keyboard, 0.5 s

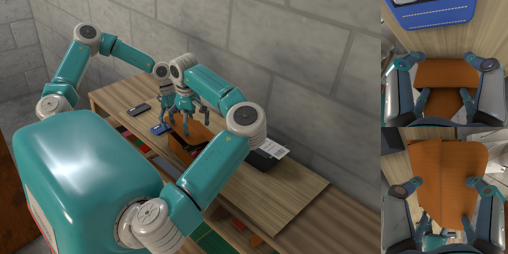R 16 660 908, 11 99 8, -98 9 19, 102, tips 0 -57 123, 55 0 123, 0 58 123, -57 0 123. L -29 773 1045, 29 88 -38, 21 33 92, 90, tips 0 51 123, 51 0 123, 0 -52 123, -53 0 123. Base. Camera 853, 2 60 80, 100 -3 0

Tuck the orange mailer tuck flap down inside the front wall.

R> d1 f27 w2 i2 l3 x1 index 1 0 0 middle 0 -3 0 L> ring 1 0 0
